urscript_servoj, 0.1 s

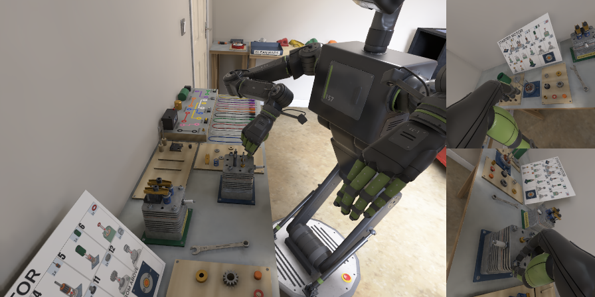R joints 61 39 -80 140 28 -96 56, 365 -88 131, 14 -21 -97, 86 50 2, 0, tips 14 36 124, 16 59 125, 7 45 63, -10 42 56, -22 42 51. L joints 54 71 -16 123 76 -102 37, 405 344 339, 0 0 -100, -100 0 0, 96, tips 15 12 123, 21 -106 124, 4 -106 125, -13 -107 122, -28 -104 102. Torso joints 444. Base. Camera 780 530 652, -36 -74 -56, -90 43 2
servoj([1.0667, 0.6734, -1.3925, 2.4406, 0.4965, -1.6675, 0.9724]) # right
rq_move(254) # right
set_thumb([0.014, 0.036, 0.124]) # right
set_index([0.016, 0.059, 0.125]) # right
set_middle([0.007, 0.045, 0.063]) # right
set_ring([-0.010, 0.042, 0.056]) # right
set_little([-0.022, 0.042, 0.051]) # right
servoj([0.9490, 1.2316, -0.2717, 2.1502, 1.3229, -1.7848, 0.6508]) # left
rq_move(0) # left
set_thumb([0.015, 0.012, 0.123]) # left
set_index([0.021, -0.106, 0.124]) # left
set_middle([0.004, -0.106, 0.125]) # left
set_ring([-0.013, -0.107, 0.122]) # left
set_little([-0.028, -0.104, 0.102]) # left
set_torso([0.444])
set_base([0.000, 0.000, 0.0000])

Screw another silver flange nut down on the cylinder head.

servoj([1.0699, 0.6854, -1.3915, 2.4403, 0.5059, -1.6407, 0.9481]) # right
rq_move(255) # right
set_thumb([0.016, 0.041, 0.122]) # right
set_index([0.017, 0.053, 0.123]) # right
set_middle([0.007, 0.046, 0.062]) # right
set_ring([-0.011, 0.042, 0.056]) # right
set_little([-0.021, 0.042, 0.051]) # right
servoj([0.9476, 1.2328, -0.2707, 2.1503, 1.3236, -1.7838, 0.6507]) # left
set_base([0.000, 0.000, 0.0003])
